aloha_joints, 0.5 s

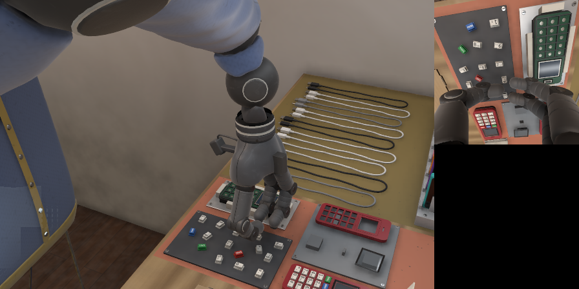R joints 124 3 -106 119 -65 17 131, 550 161 24, 12 -1 -99, 27 96 2, 7, tips 0 -16 158, 15 14 160, -15 14 160. Torso joints 484. Camera 709 -464 573, -31 80 -52, 93 37 1
[2.169, 0.061, -1.850, 2.073, -1.137, 0.304, 2.286, 0.05, 0.000, -0.016, 0.158, 0.015, 0.014, 0.160, -0.015, 0.014, 0.160, 0.484]

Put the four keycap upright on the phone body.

[2.165, 0.064, -1.855, 2.089, -1.137, 0.282, 2.296, 0.05, 0.000, -0.016, 0.158, 0.015, 0.015, 0.160, -0.015, 0.014, 0.160, 0.484]
